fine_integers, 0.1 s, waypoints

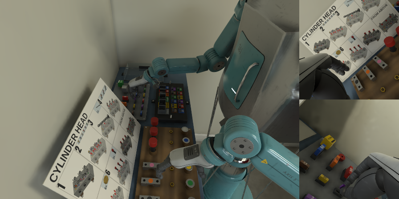R 510 -193 36, 10 -1 -100, 99 -10 10, 0, tips 15 40 124, 16 55 125, 6 45 63. L 306 274 147, -2 0 -100, -100 0 2, 96, tips 15 12 123, 21 -106 124, 4 -106 125. Base. Camera 374 547 647, 6 -76 -64, -100 -8 0
50997,-19282,3644,22786,20590,1037,0,1534,3969,12408,1616,5535,12504,645,4479,6280,30591,27380,14734,22089,-22094,-199,9600,1514,1197,12310,2122,-10566,12424,412,-10619,12530,0,0,0

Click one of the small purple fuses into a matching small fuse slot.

49082,-20437,6644,22786,20584,1035,31,1607,4752,12163,1703,4797,12253,643,4496,6232,30585,27390,14737,22089,-22095,-198,9600,1513,1197,12310,2122,-10566,12424,412,-10619,12530,-23,-69,-3
